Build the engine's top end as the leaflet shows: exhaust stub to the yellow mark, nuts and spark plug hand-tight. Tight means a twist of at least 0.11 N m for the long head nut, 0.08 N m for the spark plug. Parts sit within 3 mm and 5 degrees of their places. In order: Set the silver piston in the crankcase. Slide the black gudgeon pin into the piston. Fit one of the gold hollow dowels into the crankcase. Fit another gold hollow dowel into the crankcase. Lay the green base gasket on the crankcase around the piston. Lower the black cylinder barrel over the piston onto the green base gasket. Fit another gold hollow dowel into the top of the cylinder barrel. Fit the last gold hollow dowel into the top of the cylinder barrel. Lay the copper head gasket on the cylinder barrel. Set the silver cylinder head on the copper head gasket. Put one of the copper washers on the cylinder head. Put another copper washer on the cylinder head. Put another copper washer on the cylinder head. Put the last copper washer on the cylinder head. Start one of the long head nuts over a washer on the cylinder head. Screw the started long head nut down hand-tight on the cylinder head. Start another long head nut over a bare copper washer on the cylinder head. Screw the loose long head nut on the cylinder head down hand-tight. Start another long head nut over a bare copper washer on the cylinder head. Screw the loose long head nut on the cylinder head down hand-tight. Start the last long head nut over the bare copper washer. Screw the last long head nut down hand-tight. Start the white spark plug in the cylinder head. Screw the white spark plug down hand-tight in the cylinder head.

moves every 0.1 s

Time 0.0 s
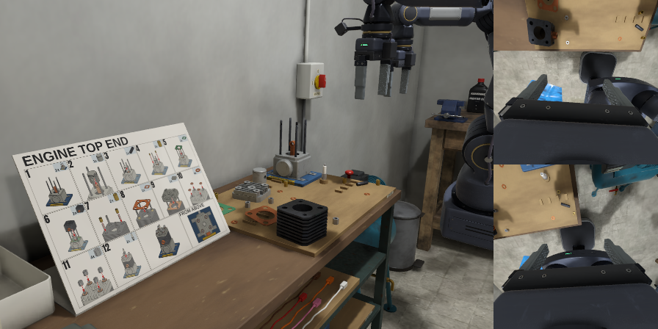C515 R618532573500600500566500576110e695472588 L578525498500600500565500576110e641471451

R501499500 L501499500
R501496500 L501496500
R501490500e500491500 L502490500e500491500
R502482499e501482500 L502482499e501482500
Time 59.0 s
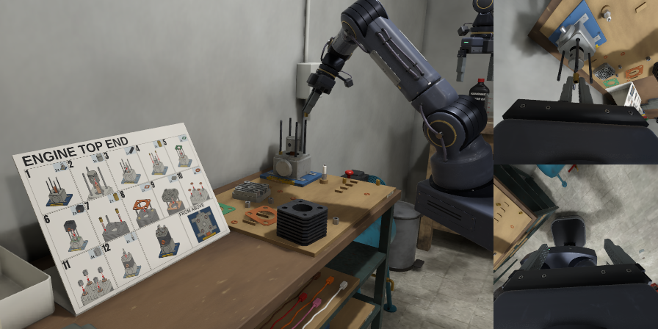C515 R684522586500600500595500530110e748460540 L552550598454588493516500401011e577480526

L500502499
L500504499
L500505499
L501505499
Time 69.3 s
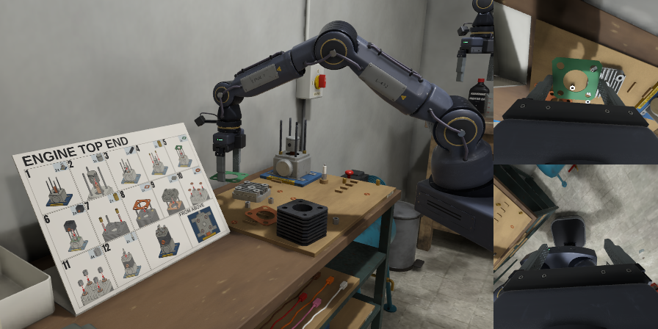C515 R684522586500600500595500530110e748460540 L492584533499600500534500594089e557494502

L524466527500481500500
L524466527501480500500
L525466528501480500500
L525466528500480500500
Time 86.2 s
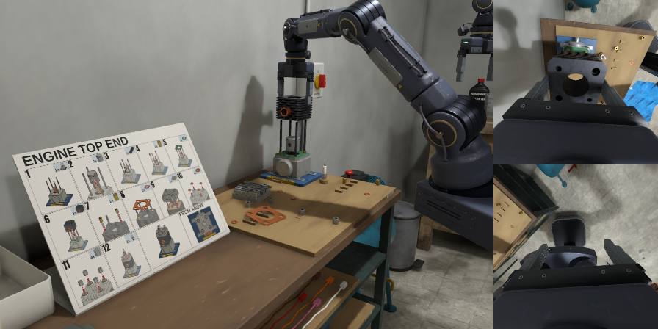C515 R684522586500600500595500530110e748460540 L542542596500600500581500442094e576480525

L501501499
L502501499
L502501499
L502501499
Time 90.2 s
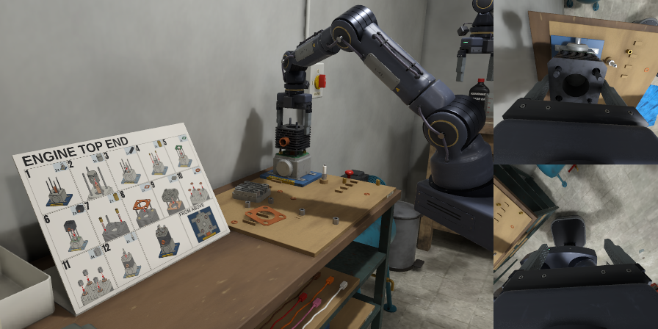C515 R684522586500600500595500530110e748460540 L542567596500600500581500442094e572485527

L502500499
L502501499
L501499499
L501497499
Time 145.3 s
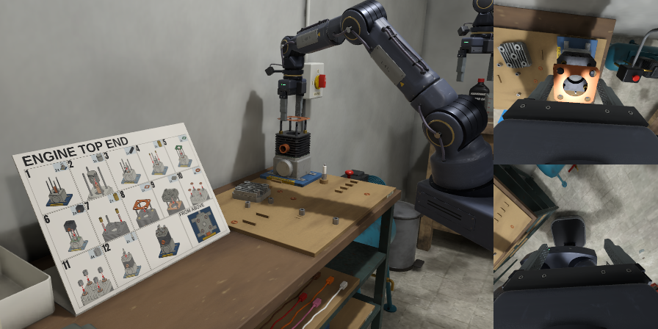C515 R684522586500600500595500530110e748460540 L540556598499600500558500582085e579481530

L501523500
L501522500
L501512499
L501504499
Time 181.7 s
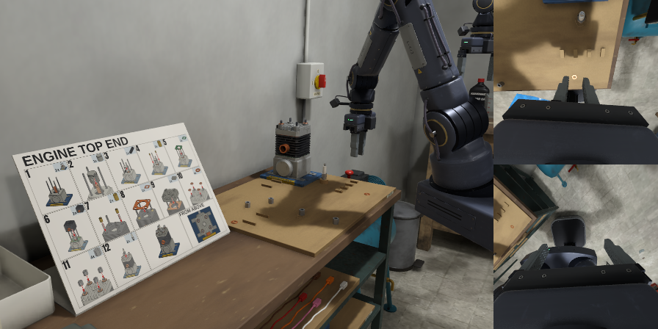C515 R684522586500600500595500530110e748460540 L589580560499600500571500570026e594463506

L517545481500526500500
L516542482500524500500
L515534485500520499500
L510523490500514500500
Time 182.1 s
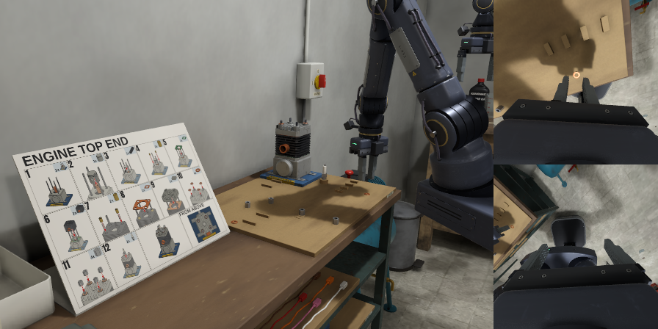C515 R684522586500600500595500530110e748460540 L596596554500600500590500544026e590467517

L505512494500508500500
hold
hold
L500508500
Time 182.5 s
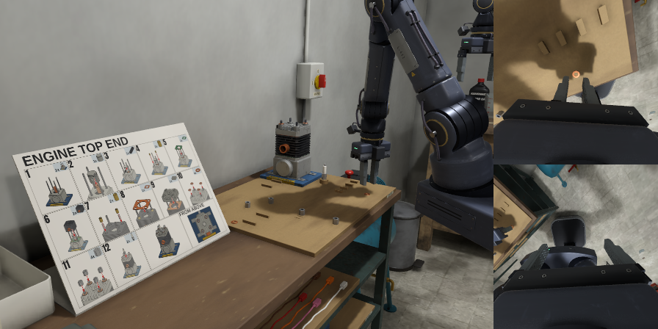C515 R684522586500600500595500530110e748460540 L596598553500600500592500540026e590469520

L501517500e496510519
L501521499500499500500
L500518499
L500510499
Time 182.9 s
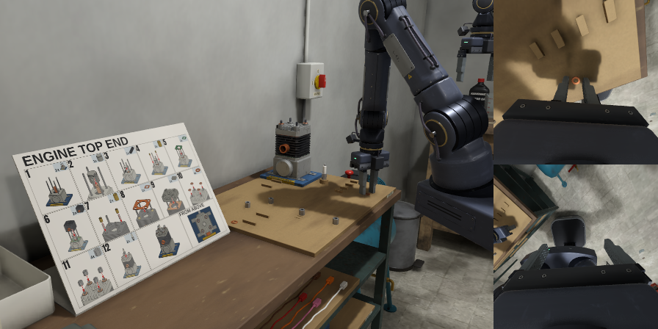C515 R684522586500600500595500530110e748461540 L596606553500600500591500541026e589473528

hold
hold
L501500499500500500488
hold
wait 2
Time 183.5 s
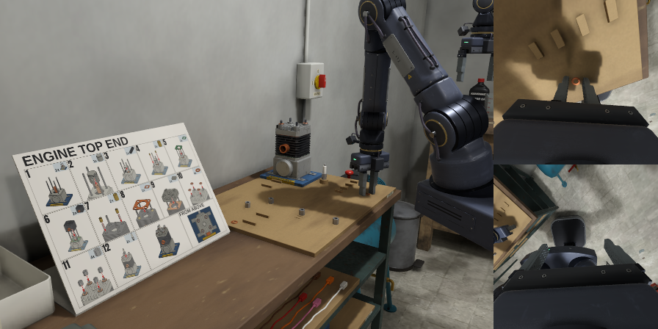C515 R684522586500600500595500530110e748461540 L596606553500600500591500541020e589473529

hold
L500500499500500500497
hold
hold
L499488500
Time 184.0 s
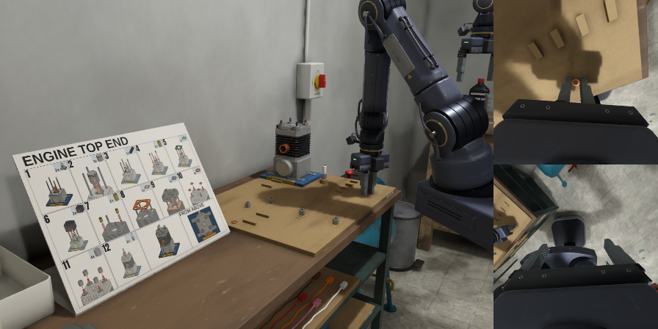C515 R684522586500600500595500530110e748461540 L596606553500600500591500541016e589474529

L496475502
L487464507
L478461513
L472460518
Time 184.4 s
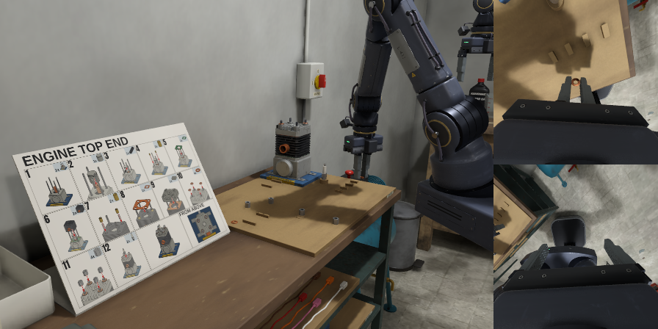C515 R684522586500600500595500530110e748461540 L590592557500600500591500541016e588468515

L470461519
L469460520
L470462519
L469461519
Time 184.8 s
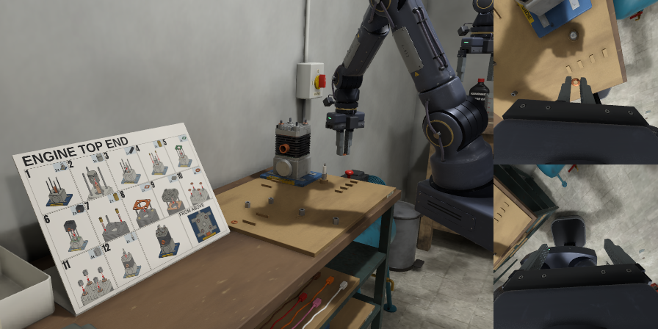C515 R684522586500600500595500530110e748461540 L577576565501600500591500541016e589466507

L469461519
L468460520
L468462520
L466464521
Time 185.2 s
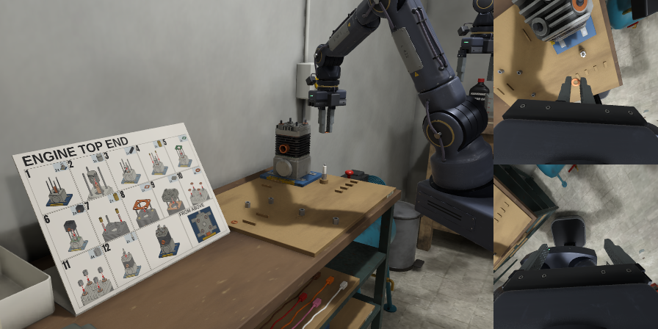C515 R684522586500600500595500530110e748461540 L563560573501600500591500541016e588466507

L465468522
L462478524
L461488524
L469498519
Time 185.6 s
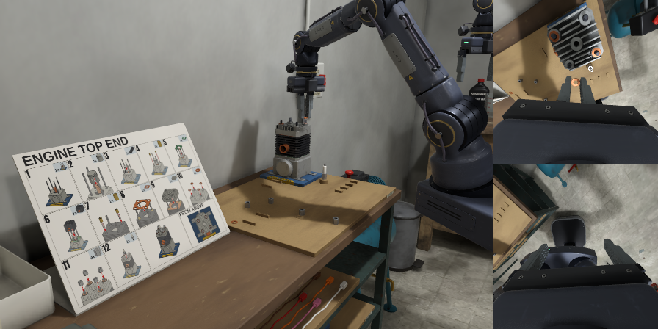C515 R684522586500600500595500530110e748461540 L548552583501600500591500541016e584471515

L480503513
L491503506
hold
hold
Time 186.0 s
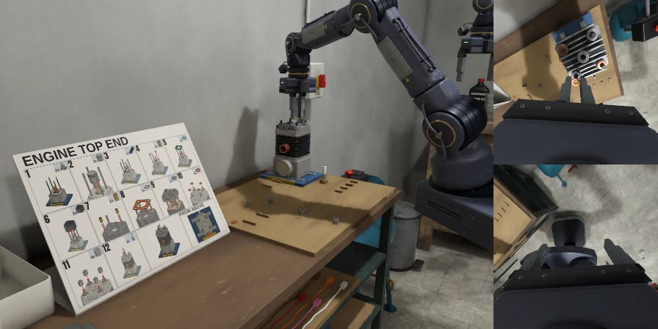C515 R684522586500600500595500530110e748461540 L544553586500600500591500541016e581474519

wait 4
L502499499
hold
hold
hold
L500500500
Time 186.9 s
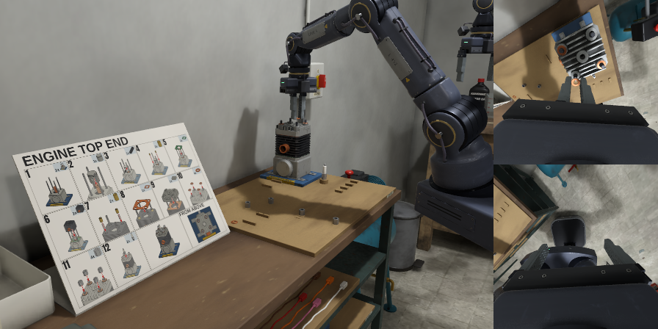C515 R684522586500600500595500530110e748461540 L544553586500600500591500541016e581474519

L499502501
L499504501
L500504500500499501500
L501504499
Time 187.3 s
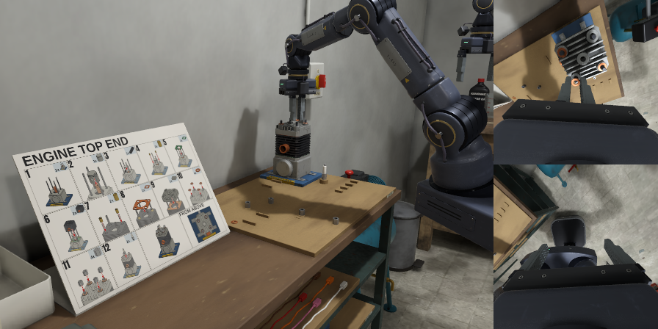C515 R684522586500600500595500530110e748461540 L543555586500600500591500541016e581475520

L501504499
L501504499
L501504499
L501504499
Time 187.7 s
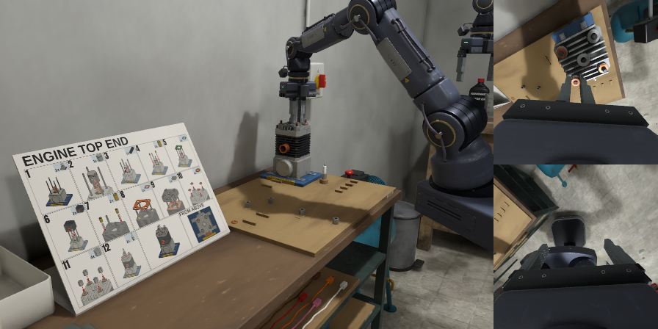C515 R684522586500600500595500530110e748461540 L544557586499600500591501542016e580475521

L501504499
L501504499
L501504499
L500503499
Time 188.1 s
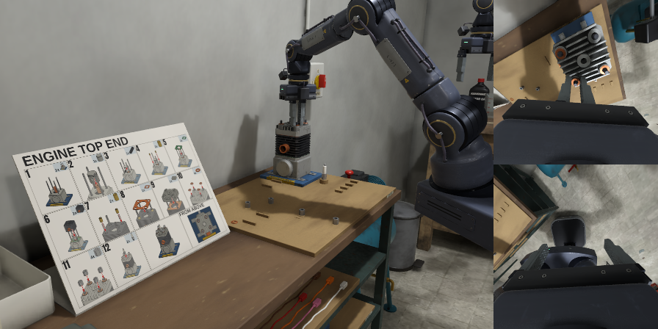C515 R684522586500600500595500530110e748461540 L544559586499600500591501542016e580476521

hold
hold
L501499499500500500510
hold
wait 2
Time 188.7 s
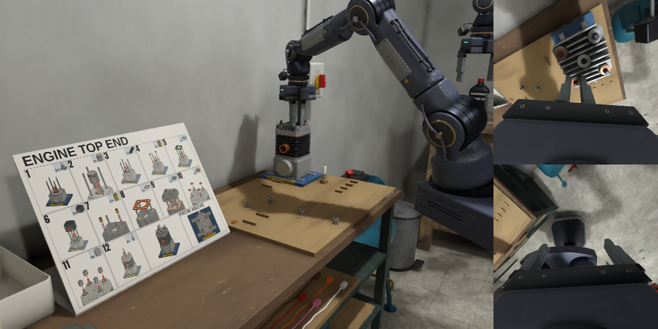C515 R684522586500600500595500530110e748461540 L543559586500600500591500542023e580476521

hold
L501498500
hold
hold
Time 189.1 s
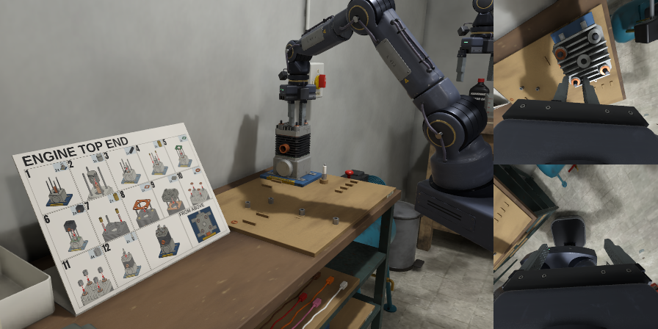C515 R684522586500600500595500530110e748461540 L544559586500600500591500542026e580476521

hold
hold
L499486496
L497475492500498500500
L490476479500489500500
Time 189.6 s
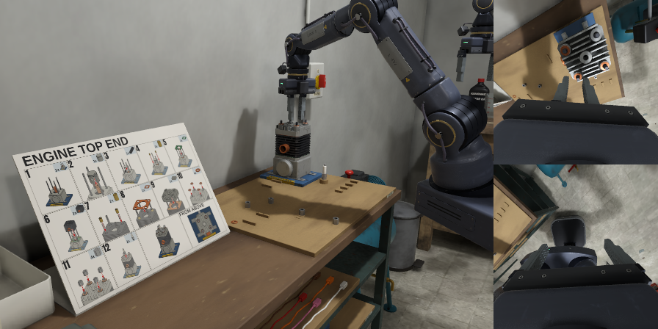C515 R684522586500600500595500530110e748461540 L542552584500600500590500544026e581474519

L483488466500479500500
L477496457500474500500
L475500454500472500500
L476506454500472500500
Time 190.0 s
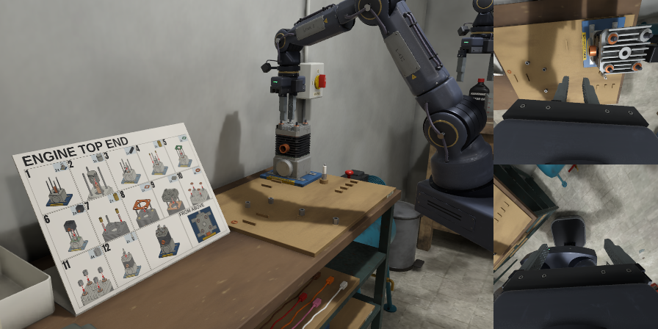C515 R684522586500600500595500530110e748461540 L533551567500600500568500574026e582471511

L477511455500472500500
L478516457500473500500
L479519459500473500500
L479523461500472501500
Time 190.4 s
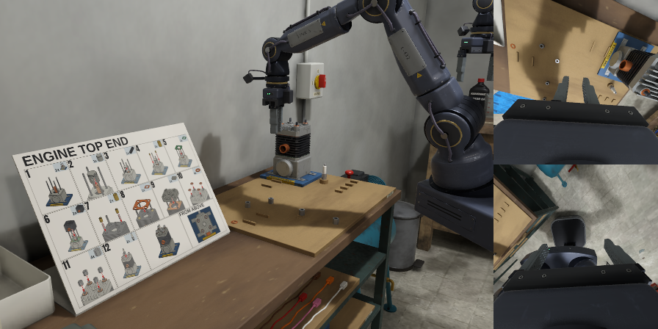C515 R684522586500600500595500530110e748461540 L524559549500600500533500594026e582470506

L480526462500472501500
L480528462500473500500
L480528461500473500500
L480528460500473500500
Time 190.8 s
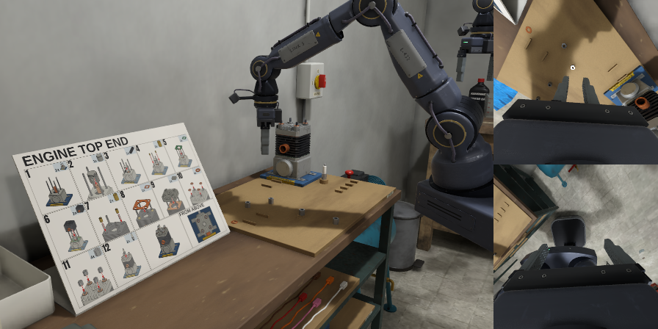C515 R684522586500600500595500530110e748461540 L515571534500600500494500600026e578473505

L480528461500472501500
L479529461500472501500e482515497
L479529461500472500500
L479529460500472500500
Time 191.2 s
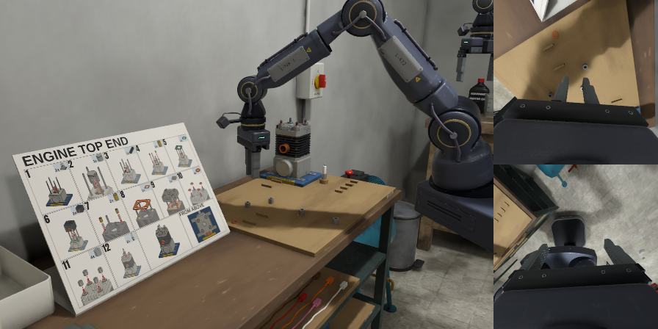C515 R684522586500600500595500530110e748461540 L506583517500600500456500590026e571479504

L480528462500473501500
L480528461500473501500
L481527463500474501500
L485522468500478500500
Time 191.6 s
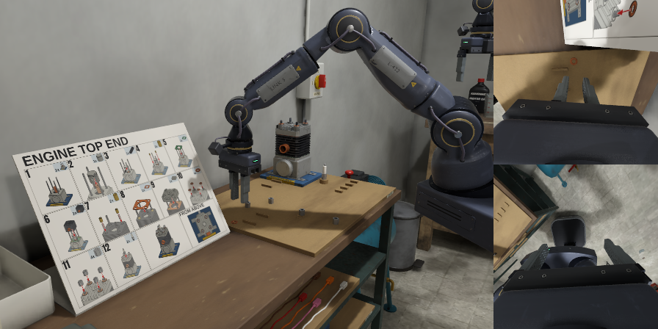C515 R684522586500600500595500530110e748461540 L498595502500600500426500567026e562488503

L489515478500484500500
L495507488500492501500
hold
hold
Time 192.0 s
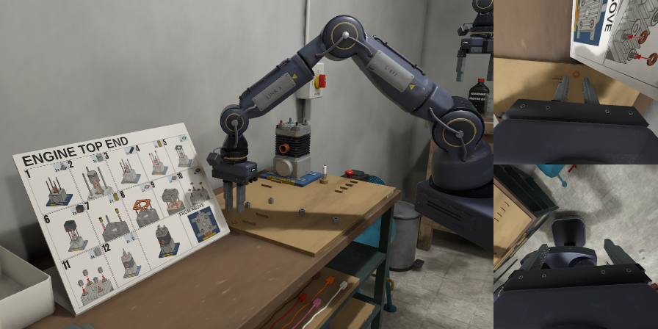C515 R684522586500600500595500530110e748461540 L496598498499600500419500559026e559492502

L501499500500500500500
hold
L501499499
hold
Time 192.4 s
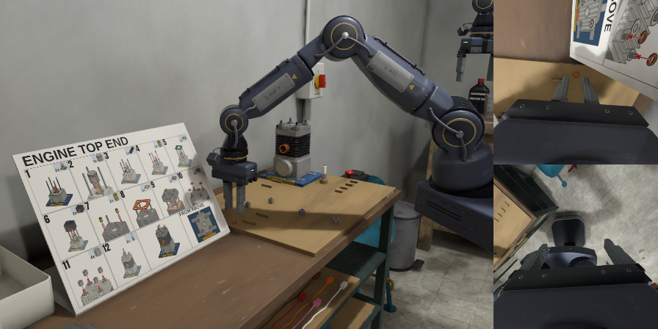C515 R684522586500600500595500530110e748461540 L496598498500600500419500559026e559492502

hold
hold
L501498499
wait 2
L501508500
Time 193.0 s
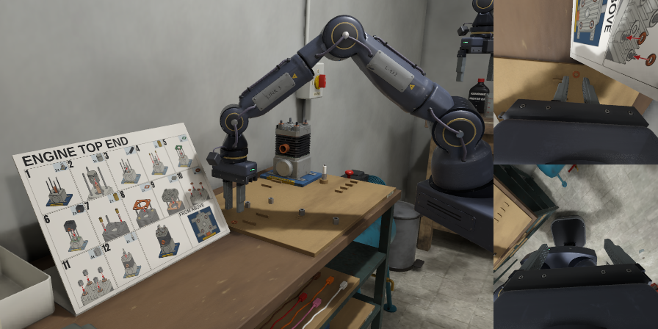C515 R684522586500600500595500530110e748461540 L496598498500600500419500559026e559492502

L501517500
L501521500
L501517500
L501510500
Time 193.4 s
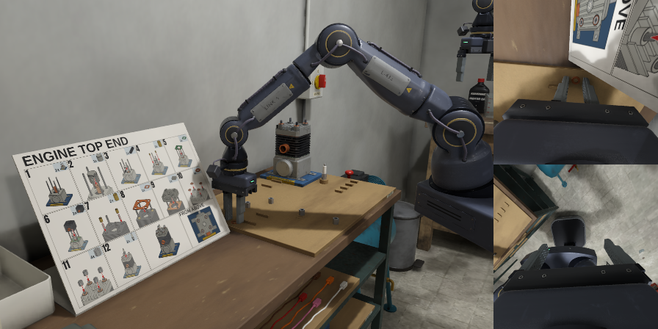C515 R684522586500600500595500530110e748461540 L496606498500600500419500558026e556496503

hold
hold
L501499500501500500488
hold
L501499499500500500500
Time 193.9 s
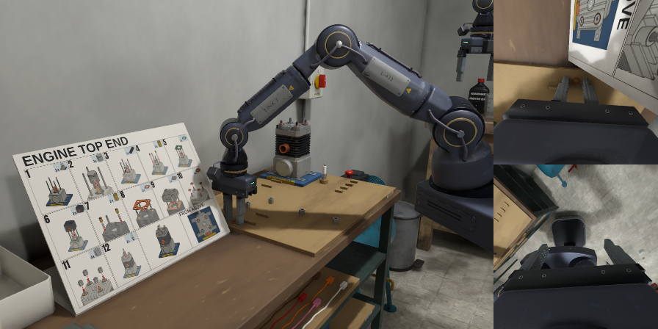C515 R684522586500600500595500530110e748461540 L496606498500600501419500558026e556497503

hold
hold
L501499499500500500497
hold
hold
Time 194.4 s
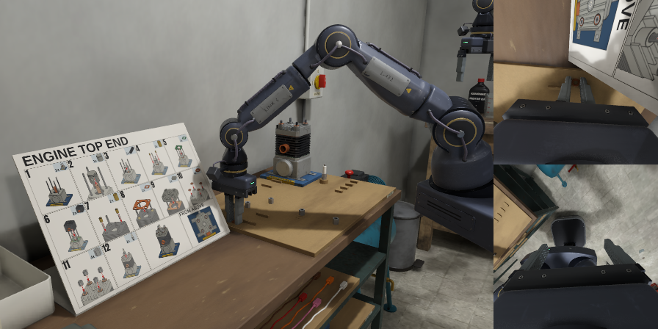C515 R684522586500600500595500530110e748461540 L496606498500600500419500558016e556497503

hold
hold
L501499500
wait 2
L502487502
L504475506
L510467519500499501500
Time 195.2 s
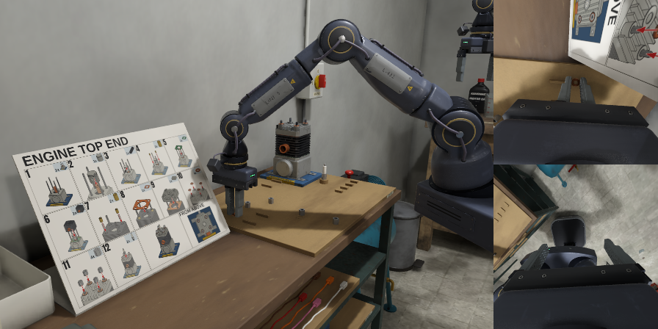C515 R684522586500600500595500530110e748461540 L496600500500600500419500558016e558494503

L516469532500497500500
L519470542500497500500
L520471544500497500500
L520473542500497500500
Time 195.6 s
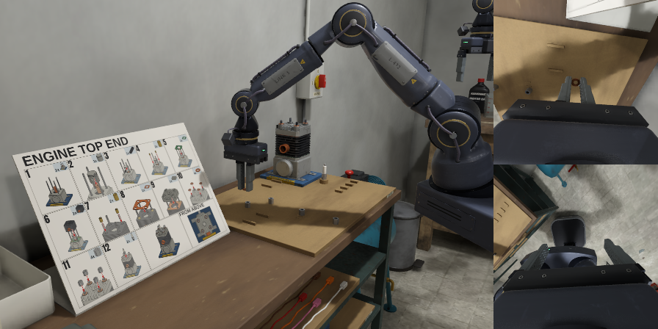C515 R684522586500600500595500530110e748461540 L503588517499600500416499555016e566484509

L520473543500496500500
L520472544500496500500
L520472545500497500500
L520472544500497499500
